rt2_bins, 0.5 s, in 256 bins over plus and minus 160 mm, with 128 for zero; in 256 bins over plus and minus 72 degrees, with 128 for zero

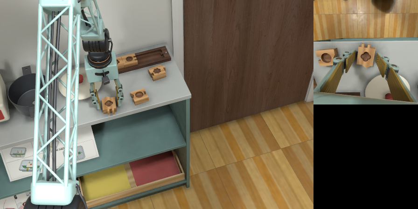R 700 -252 38, 0 0 -100, 15 99 0, 72. Camera -590 -135 1521, 62 -15 -77, -30 -95 -5

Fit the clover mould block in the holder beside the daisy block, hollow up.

0 128 128 128 128 128 128 194
